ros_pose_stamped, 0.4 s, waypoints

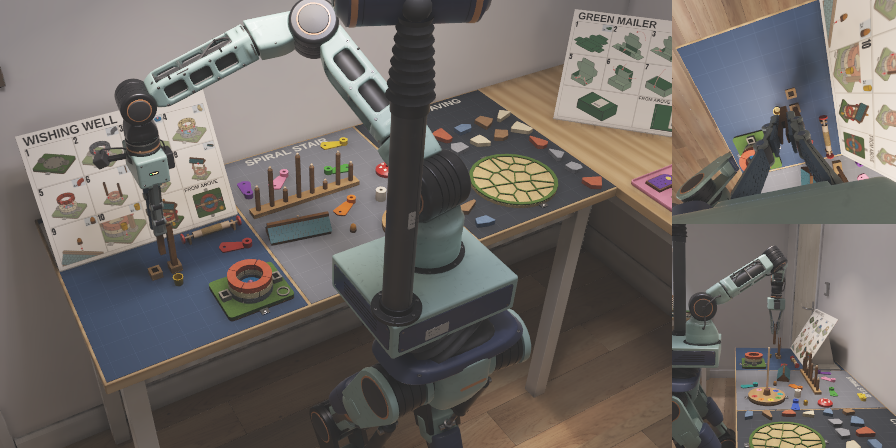R 387 410 958, 1 0 -100, 100 -1 1, 13. Base. Camera -897 710 1957, 69 -38 -62, -49 -87 0
pose: {position: {x: 0.3868, y: 0.4105, z: 0.9582}, orientation: {x: 0.711, y: 0.704, z: 0.002, w: 0.004}}
gripper: {position: 0.0128}
base: {forward: 0.0000, left: 0.0000, turn_left: 0.000}

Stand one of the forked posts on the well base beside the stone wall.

pose: {position: {x: 0.2717, y: 0.3334, z: 0.9441}, orientation: {x: 0.708, y: 0.707, z: -0.003, w: 0.003}}
gripper: {position: 0.0000}
